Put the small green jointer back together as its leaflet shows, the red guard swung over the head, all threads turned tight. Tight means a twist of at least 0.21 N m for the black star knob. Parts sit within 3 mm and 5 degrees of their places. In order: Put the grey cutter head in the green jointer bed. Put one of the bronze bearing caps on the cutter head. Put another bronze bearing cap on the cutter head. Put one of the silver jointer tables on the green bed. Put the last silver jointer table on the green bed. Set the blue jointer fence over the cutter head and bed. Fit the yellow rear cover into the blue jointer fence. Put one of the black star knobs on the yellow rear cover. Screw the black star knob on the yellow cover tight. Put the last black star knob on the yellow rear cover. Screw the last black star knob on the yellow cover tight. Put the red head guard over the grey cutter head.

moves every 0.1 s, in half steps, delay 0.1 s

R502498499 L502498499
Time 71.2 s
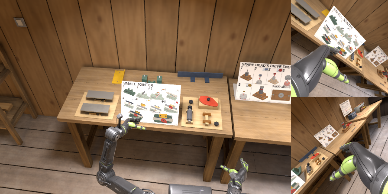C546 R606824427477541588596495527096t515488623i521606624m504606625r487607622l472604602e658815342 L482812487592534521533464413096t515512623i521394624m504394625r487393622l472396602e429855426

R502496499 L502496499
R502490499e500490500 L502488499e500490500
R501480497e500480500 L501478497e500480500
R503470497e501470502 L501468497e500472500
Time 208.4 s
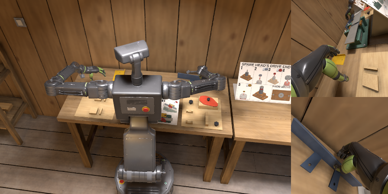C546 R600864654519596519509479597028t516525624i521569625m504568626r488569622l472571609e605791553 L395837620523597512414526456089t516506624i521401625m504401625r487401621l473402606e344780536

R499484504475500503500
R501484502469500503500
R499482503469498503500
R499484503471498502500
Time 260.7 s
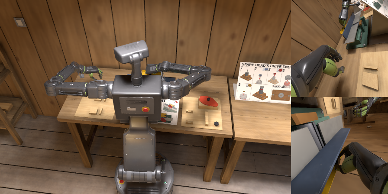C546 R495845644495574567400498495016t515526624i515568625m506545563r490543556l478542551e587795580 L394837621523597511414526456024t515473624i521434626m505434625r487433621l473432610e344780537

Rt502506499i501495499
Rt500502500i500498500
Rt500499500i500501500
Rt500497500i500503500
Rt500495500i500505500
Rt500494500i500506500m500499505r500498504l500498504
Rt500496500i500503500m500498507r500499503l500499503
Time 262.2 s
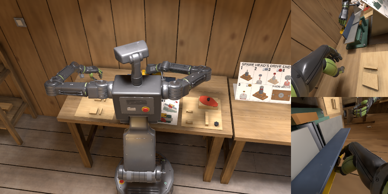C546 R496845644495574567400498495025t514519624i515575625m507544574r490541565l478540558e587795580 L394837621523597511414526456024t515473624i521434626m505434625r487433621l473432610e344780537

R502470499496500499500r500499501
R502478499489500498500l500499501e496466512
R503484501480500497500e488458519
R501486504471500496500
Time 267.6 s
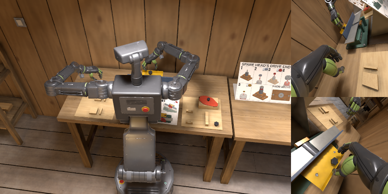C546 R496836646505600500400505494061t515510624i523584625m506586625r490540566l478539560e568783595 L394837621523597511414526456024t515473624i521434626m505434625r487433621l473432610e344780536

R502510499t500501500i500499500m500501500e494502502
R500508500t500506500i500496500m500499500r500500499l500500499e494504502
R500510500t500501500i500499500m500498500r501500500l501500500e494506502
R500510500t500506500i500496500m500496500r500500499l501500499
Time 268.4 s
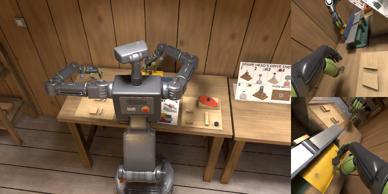C546 R495842646505600500400505493049t515515624i524579626m506580626r490540566l479539559e567785596 L394837621523597511414526456024t515473624i521434626m505434625r487433621l473432610e344780536

R502508499
R501506497500498500500
R501504497
hold
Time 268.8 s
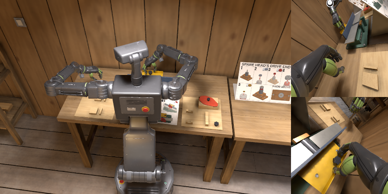C546 R495844646505600500400505492050t515514624i524579625m506579626r490540566l479539559e566786596 L394837621523597511414526456024t515473624i521434626m505434625r487433621l473432610e344780536

hold
hold
Rt500505500i500495500m500495500
hold
Rt500505500i500495500m500494500
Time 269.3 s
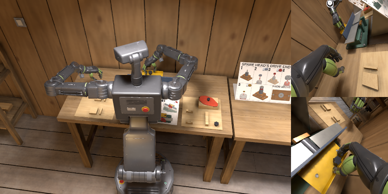C546 R495844646505600500400505492045t515516624i524577625m506577626r490540566l479539559e566786596 L394837621523597511414526456024t515473624i521434626m505434625r487433621l473432610e344780536

Rt500504500i500495500m500494500
Rt500504500i500495500m500494500
Ri500495500m500494500
Rt500504500i500495500m500494500
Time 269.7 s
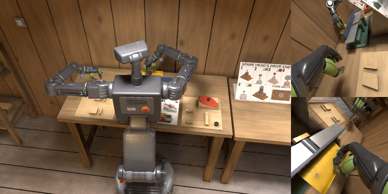C546 R495844646505600500400505492033t515521624i523571625m506569626r490540566l479539559e566786596 L394837621523597511414526456024t515473624i521434626m505434625r487433621l473432610e344780536

Rt500504500i500495500m500494500
Rt500504500i500495500m500499500
Rt499501500i500499500m500498499
Rt500508498i500497499m500495498r500500499
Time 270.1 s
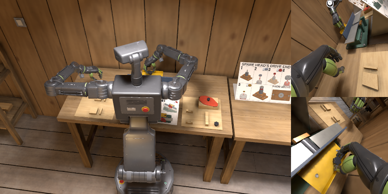C546 R495844646505600500400505492028t515523625i524566626m506566626r490540566l479539559e566786596 L394837621523597511414526456024t515473624i521434626m505434625r487433621l473432610e344780536

Rt501515497i499494498m500492497r500500497l500500498
Rt502520495i499491497m499490496
Rr500500497l501500497
Rt501519495i499490497m499489496r500500497
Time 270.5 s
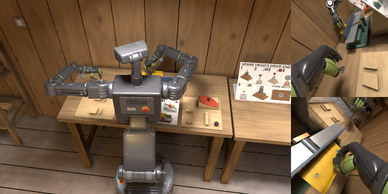C546 R495844646505600500400505492025t516524624i524566625m506565625r490540564l479539558e566786596 L394837621523597511414526456024t515473624i521434626m505434625r487433621l473432610e344780536

Rr500500497l501501497
Rr500500497
hold
R502498499r500500497l500500498
hold
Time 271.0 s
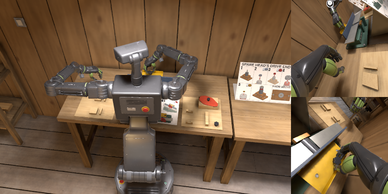C546 R495844646505600500400505492025t516524624i524565625m506564625r490540560l480540554e566786596 L394837621523597511414526456024t515473624i521434626m505434625r487433621l473432610e344780536

R501498497
R501490497m500491497r500501498l500501499
R501478497
R501474497502494499500
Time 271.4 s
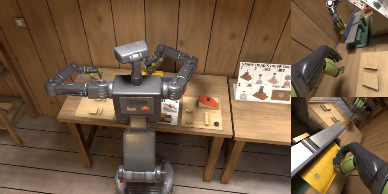C546 R495844646505600500400505492025t516524624i524565625m506564625r491540558l479540552e566786596 L394837621523597511414526456024t515473624i521434626m505434625r487433621l473432610e344780536

R501480497502488499500m500490496r499501499l500501499
R499484496500478500500
R496486495500468500500
R492488495500460500500r500502499
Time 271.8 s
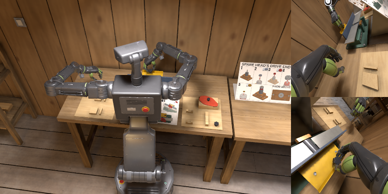C546 R495839646506600501402506482025t515524624i524565625m507564626r490541557l479541551e564785597 L394837621523597511414526456024t515473624i521434626m505434625r487433621l473432610e344780536

R486488492500452500500e447494519
R483488489500446500500e439490520
R479490489500444500500
R476496487500442500500
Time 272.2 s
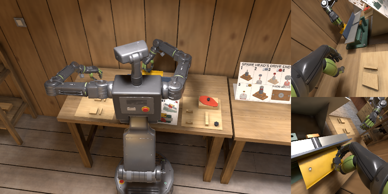C546 R492837645505600503414506449025t515524624i524565625m507564626r490543556l478541551e554784601 L394837621523597511414526456024t515473624i521434626m505434625r487433621l473432610e344780536

R476498487500442500500
R479502489499444498500
R483504489499446498500
R488506491500452500500
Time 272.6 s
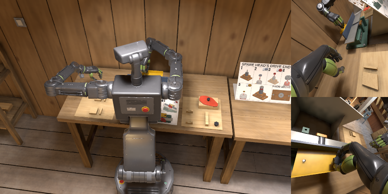C546 R486837643503600504449505414025t515524624i524565625m507564626r490543556l478541551e534784604 L394837621523597511414526456024t515473624i521434626m505434625r487433621l473432610e344780536

R494506494500460500500
R498504494502470499500
R501504496502480499500
R503502497500488500500
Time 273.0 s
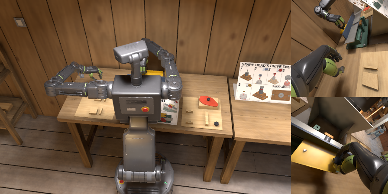C546 R484839642502600505473505404025t515524624i524565625m507564626r490543556l478541551e527784603 L394837621523597511414526456024t515473624i521434626m505434625r487433621l473432610e344780536

hold
hold
Rt502520494
hold
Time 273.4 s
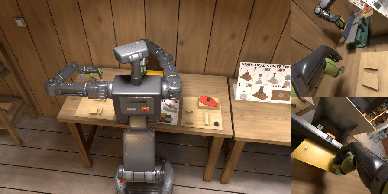C546 R484839642501600505478505403025t515524624i524565625m507564626r490543556l478541551e525784603 L394837621523597511414526456024t515473624i521434626m505434625r487433621l473432610e344780536

R502496495
hold
hold
hold
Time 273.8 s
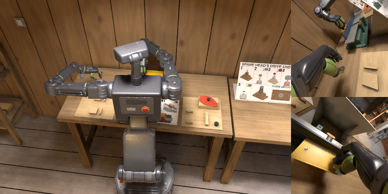C546 R484839642501600505478505403025t516525624i524565625m507564626r490543556l478541551e525784603 L394837621523597511414526456024t515473624i521434626m505434625r487433621l473432610e344780536

R503500497498500501500
R501502496497500503500
R501502496496500506500
R501502496495500504500
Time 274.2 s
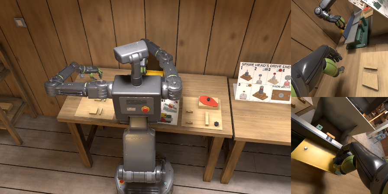C546 R484840642500600503478503403025t516525624i524565625m507564626r490543556l478541551e524785603 L394837621523597511414526456024t515473624i521434626m505434625r487433621l473432610e344780536

hold
hold
hold
R505502496501500502500
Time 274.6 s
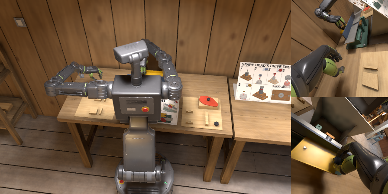C546 R483840642499600501478501403025t516525624i524565625m507564626r490543556l478541551e522786603 L394837621523597511414526456024t515473624i521434626m505434625r487433621l473432610e344780536

R505506496
R503510497499500503500
R501510496
R501506496
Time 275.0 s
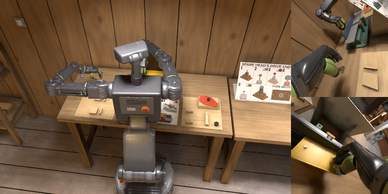C546 R484842642497600501478500403025t516525624i524565625m507564626r490543556l478541551e522787603 L394837621523597511414526456024t515473624i521434626m505434625r487433621l473432610e344780536

hold
hold
R503496497500522500500e528494500
R503496497500546500500
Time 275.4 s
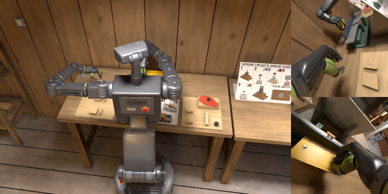C546 R483843642498600501476500403025t516525624i524566625m507564626r490543556l478541551e522787603 L394837621523597511414526456024t515473624i521434626m505434625r487433621l473432610e344780536

R503498497500564500500
R503498497501578502500
R503498497501592502500e612510487
R503498497500602500500
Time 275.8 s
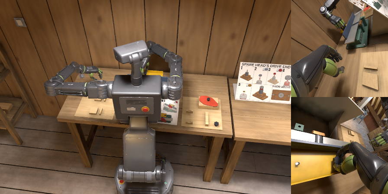C546 R483843642499600503430501428025t516525624i524566625m507565626r490543556l478541551e540788603 L394837621523597511414526456024t515473624i521434626m505434625r487433621l473432610e344780536

R503498497498604501500e599494474
R503498497501600502500
R503498497501588502500e564464477
R503498497501578502500
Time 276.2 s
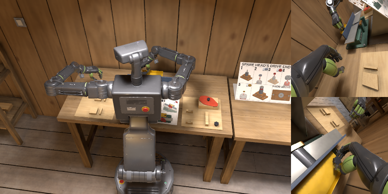C546 R484843642502600503400502496025t515525624i524566625m507565626r490543556l478541551e562786598 L394837621523597511414526456024t515473624i521434626m505434625r487433621l473432610e344780536

R503498497500572500500t504518495i498490497e520446491
R503498497500566500500
R503500497501562502500e494444500
R504500494500560500500
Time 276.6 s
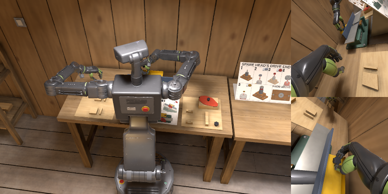C546 R484843643502600502412501547025t516525624i524566625m507565626r490543556l478541551e568775595 L394837621523597511414526456024t515473624i521434626m505434625r487433621l473432610e344779536

R504500494500562500500
R502500495502568499500
R502500495502572499500
R502500495499580498500e456504518
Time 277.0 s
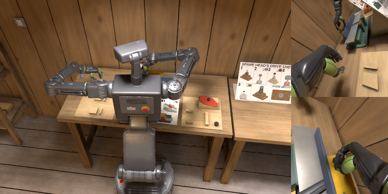C546 R484843643502600501445501583025t516525624i524566625m507565626r490543556l478541551e566769596 L394838621523597511414526456024t515473624i521434626m505434625r487433621l473432610e344779537

R502500495499594498500
R502500495501604497500e420506527
R502500495501606497500
R502500495501600497500e409512520
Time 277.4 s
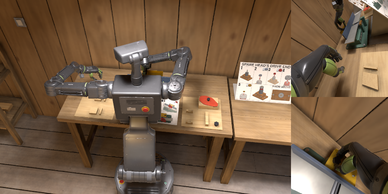C546 R484843642502600499513501599025t517525624i524566625m507565626r490543556l478541551e554770600 L394837621523597511414526456024t515473624i521434626m505434625r487433621l473432610e344780536

R503498497499592498500
R503498497499580498500
R503498497501564497500
R503498497501542497500t500518495i498489497
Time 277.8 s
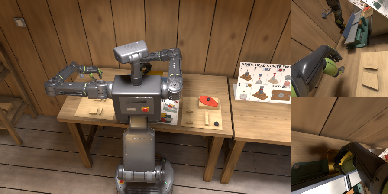C546 R484843642501600497571501570025t517525624i524566625m507565626r490543556l478541551e539774603 L394837621523597511414526456024t515473624i521434626m505434625r487433621l473432610e344780536

hold
R503498497500504500500
hold
hold
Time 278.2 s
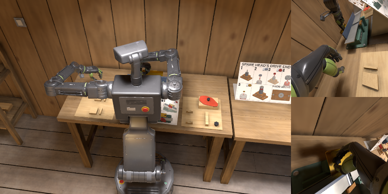C546 R484843642501600498580501560025t517525624i523566625m507564626r490543556l478541551e534776604 L394837621523597511414526456024t515473624i521434626m505434625r487433621l473432610e344780536

R501498497e489488500
Re482468498
Re482460496
R503498497e482464496
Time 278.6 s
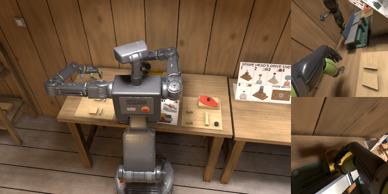C546 R484843642501600498580501560025t517525624i523566625m507564626r490543556l478541551e533772603 L394837621523597511414526456024t515473624i521434626m505434625r487433621l473432610e344780536

Re484476497
hold
hold
hold
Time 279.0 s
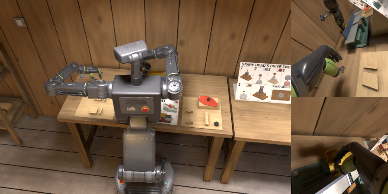C546 R484843642501600498580501560025t517525624i523566625m507564626r490543556l478541551e531767603 L394837621523597511414526456024t515473624i521434626m505434625r487433621l473432610e344780536

Rt500511498i499494499m500493498
R503498497500498500500t500502500i500499500m500499500
R503498497500494500500t500498500i500502500m500502500
R503498497498486501500t500497500i500504500m500504500
R501496497499472503500t499493500i500508500m500511500r500499501l500499501
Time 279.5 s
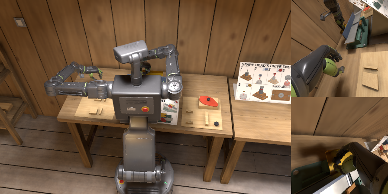C546 R484843642501600497578501563029t517523624i524568626m507566626r490543556l478541551e531766603 L394837621523597511414526456024t515473624i521434626m505434625r487433621l473432610e344780536

R500492500499456504500t499490500i500510500m500513499r500499502l501498503
R500490500498434505500t499494500i500507500m500509499r500498506l500498505
R500490500498416505500t499498500r500499504e564478489
R501492497498402505500
